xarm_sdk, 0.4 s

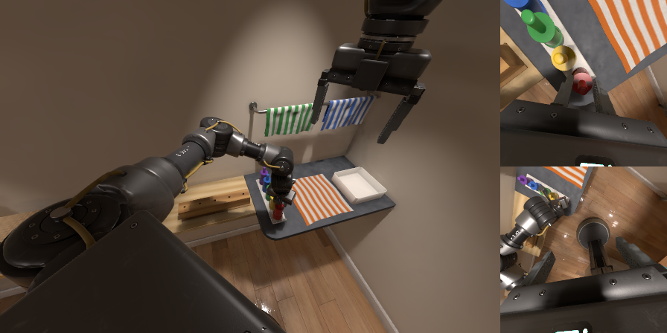R 454 56 618, 0 0 -100, 0 -100 0, 110. L 563 181 130, 24 0 -97, 5 -100 1, 36. Base. Head 35 44. Camera 119 47 779, 60 41 -69, 57 -82 0
right.set_servo_cartesian([454.1, 55.9, 617.8, 180.0, 0.0, 0.0])
right.set_gripper_position(850)
left.set_servo_cartesian([562.8, 181.3, 130.2, 179.3, -14.0, 2.9])
left.set_gripper_position(276)
base.move(0.0, 0.0, 0.0)
head.move(34.6, 43.6)

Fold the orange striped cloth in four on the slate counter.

right.set_servo_cartesian([453.7, 56.0, 617.9, 180.0, 0.0, 0.0])
left.set_servo_cartesian([556.6, 168.3, 181.9, 179.5, -13.6, -1.6])
left.set_gripper_position(315)
